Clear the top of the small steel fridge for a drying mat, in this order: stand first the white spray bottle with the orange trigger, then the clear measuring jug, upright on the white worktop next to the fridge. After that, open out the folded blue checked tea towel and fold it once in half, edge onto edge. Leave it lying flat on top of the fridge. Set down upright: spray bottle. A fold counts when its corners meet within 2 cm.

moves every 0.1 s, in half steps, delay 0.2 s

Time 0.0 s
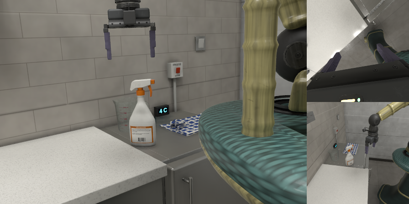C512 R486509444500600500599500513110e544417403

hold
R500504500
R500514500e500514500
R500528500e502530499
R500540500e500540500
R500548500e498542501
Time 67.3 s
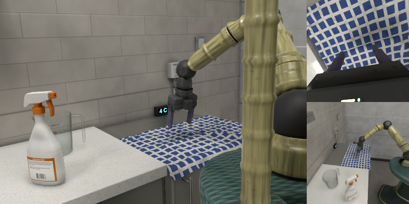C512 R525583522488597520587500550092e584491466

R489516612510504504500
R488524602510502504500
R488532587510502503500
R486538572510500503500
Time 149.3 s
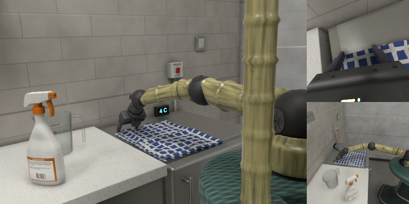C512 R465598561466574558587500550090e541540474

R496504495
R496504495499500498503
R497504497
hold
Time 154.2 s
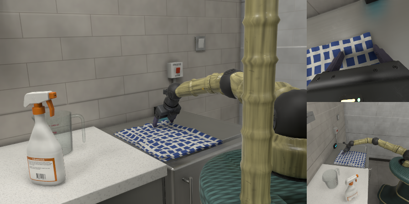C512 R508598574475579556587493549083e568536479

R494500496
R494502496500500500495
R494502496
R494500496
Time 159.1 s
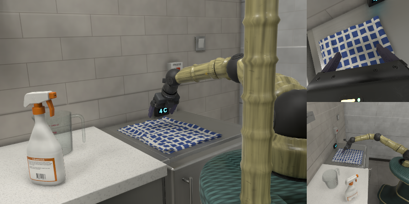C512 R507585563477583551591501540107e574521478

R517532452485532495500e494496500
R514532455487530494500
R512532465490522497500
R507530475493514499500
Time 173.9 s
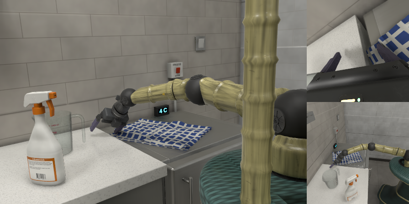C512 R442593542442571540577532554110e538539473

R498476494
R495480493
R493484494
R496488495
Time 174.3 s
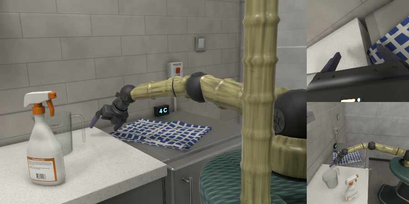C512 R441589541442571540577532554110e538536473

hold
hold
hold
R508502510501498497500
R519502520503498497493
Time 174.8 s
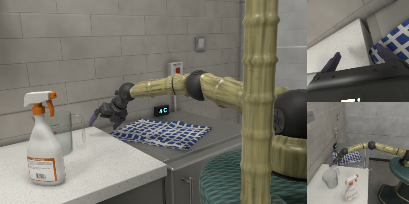C512 R440587540442571540577533554110e538535473

R532504530506496493500
R538504536508494493494
R539508538508494493500
R538512534508494493493
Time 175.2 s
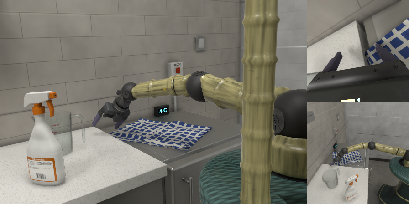C512 R445588545444572540577528557096e540537474

R534516531508494493500
R534518530506494493497
R524520523504494494500
R517520515503496497500
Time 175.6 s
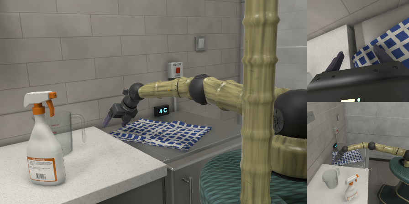C512 R453591553446573542575520562086e541540474

R507520508
R503518503502500499500
R503510503
R507502506
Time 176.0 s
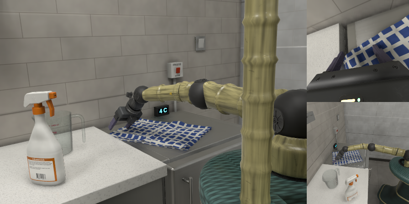C512 R457596556446573542574518565086e541544474

R509502507
R509502505
R506502504
hold
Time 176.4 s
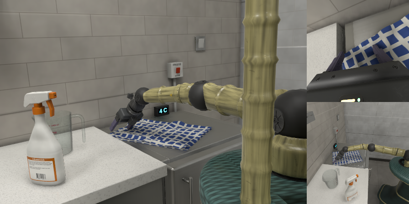C512 R458596557446573542574517565086e541544474

hold
R500502500501502497504
R498504501503504497508
R496504500505504496500
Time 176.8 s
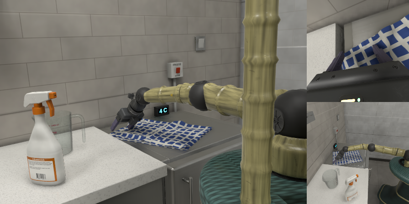C512 R458596557447573543574516565088e541544474

R497506497504504494505
R497506497504502494500
R495506498504502494504
R494506496504502494500
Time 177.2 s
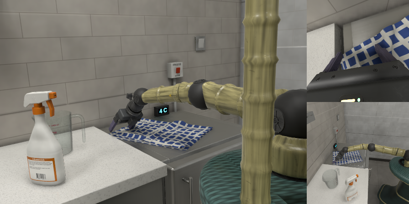C512 R458597557451574547577511563099e540543474

R494506496504500494503
R496506495504500494500
R496506495502500495503
R496506495502500495500
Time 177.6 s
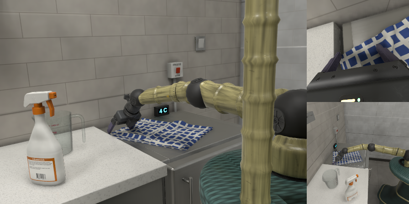C512 R457598557455574550578504563106e538542473

R496504495503500497500
R497504497503500497500
R497504499503500497500
R497504499502500495500
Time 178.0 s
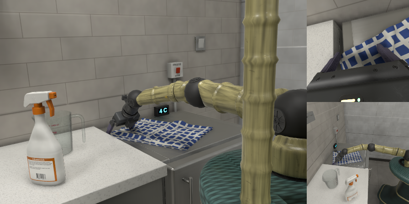C512 R456598556458574553578499563109e537541473

R499504498
hold
R500502500500500500500
hold
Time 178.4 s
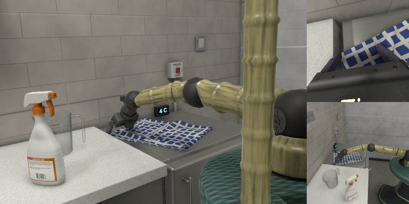C512 R456599556460574554578496563109e536541472

hold
R500500500497500503500
R502496499493500509500
R502494499490500513500
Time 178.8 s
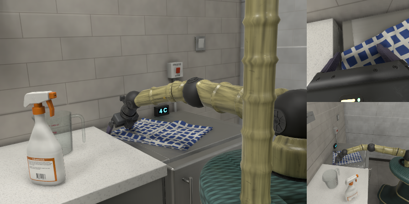C512 R456599556460574554578496563109e536541472

R503492501488500513493
R507492506488500513500
R513494510488502513488
R518494512490502513500
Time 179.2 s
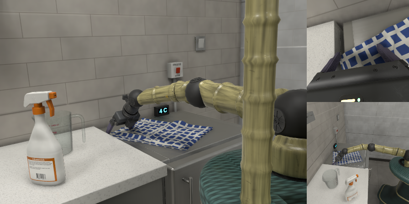C512 R456597556454574549578507563102e539542473

R518494512492502512497
R518498512493504509500
R518500512497506503496
R520502511498508501500
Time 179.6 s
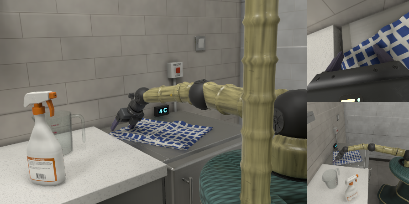C512 R460596559448573545577518561090e542544474

R520502511500508500500
R519502510500506500500
R516502508500504500500
R511502506
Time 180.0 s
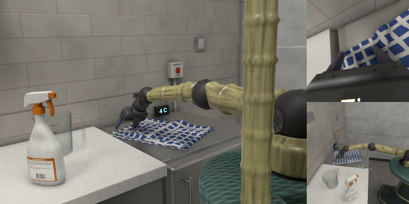C512 R464596561450573547580519557086e545543475

R503502503498502501497
hold
hold
hold
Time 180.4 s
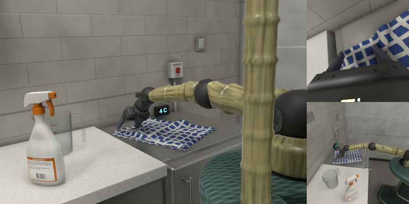C512 R466596562451573548581519555083e545543475

hold
R502490499501500497500
R508476499504500494500
R525468503505500491497
R547466509503502492493
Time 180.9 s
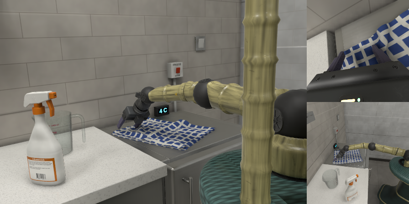C512 R466595562452573548582518555083e546541476

R564470515503502490500
R574476517504502490495
R577486520503500490500
R578496522501500491496
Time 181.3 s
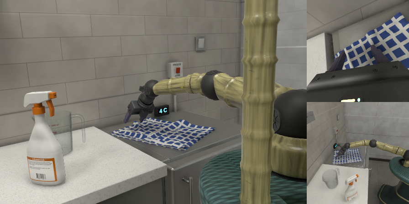C512 R477588565458575551583510555071e556534478

R577502525501500493500
R577508525500500494495
R577510525499500492500
R574510524499500492500
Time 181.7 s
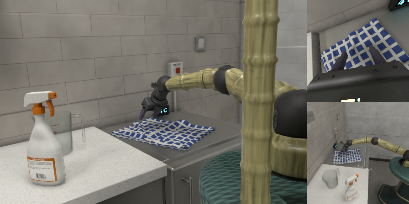C512 R494588570462576552584504555062e566533479

R560508519500500494500
R545506514
R522504506
R507502501500500500497
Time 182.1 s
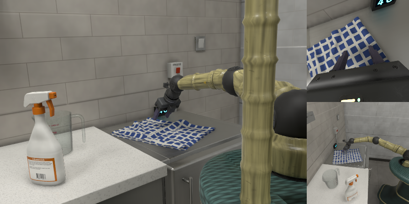C512 R509590574466579552584500555062e572535480

hold
hold
hold
R500498500
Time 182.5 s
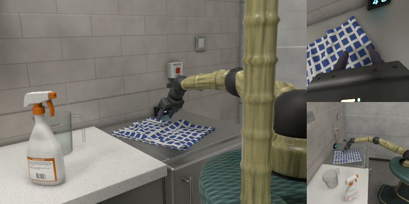C512 R510590575466579552584500555059e573535480

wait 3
R498510501502500499500
R499522503503500501500
R499530503503500503500
R501530502
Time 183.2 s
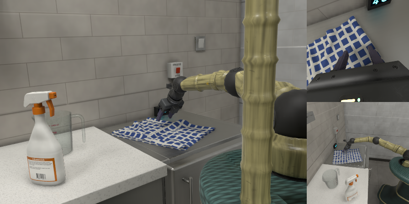C512 R510592575466578552584500555059e572536480

R500526500
R501520502
R507510508500502500500
R519502514500506500500
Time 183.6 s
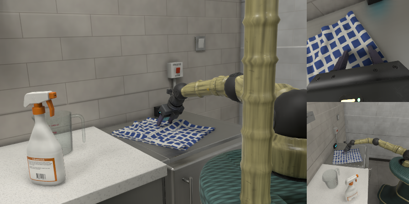C512 R510598576465577553584500555059e572540480

R525502520500508500500
R528502521500508500500
R531502518500510500500
R536502514500512500500
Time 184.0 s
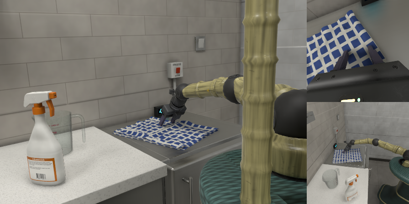C512 R515598579468577555586500550059e571541480

R537502511500512500500
R539502510500512500500
R536502509500512500500
R536502509500512500500
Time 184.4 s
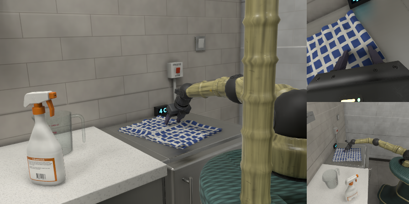C512 R523598582473577558590500543059e574541480

R536502509497512499500
R538502508497514499500
R532502509500512500500
R529500508500510500500
